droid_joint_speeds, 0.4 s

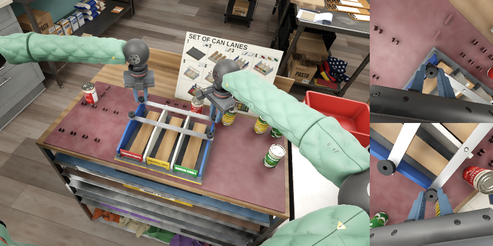R joints 122 34 -118 98 -65 78 83, 799 -134 112, 0 0 -100, 47 89 0, 25. L joints 108 45 -95 109 -77 92 -79, 729 164 114, 0 -1 -100, 60 -80 1, 25. Torso joints 527. Camera 190 -282 756, 60 27 -75, 48 -87 7

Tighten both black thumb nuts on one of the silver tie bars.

[0.17, -0.08, -0.25, 0.01, 0.16, -0.17, 1.92, 0.83, -0.11, 0.00, 0.14, -0.01, -0.04, 0.09, -1.98, 0.83, -0.001]
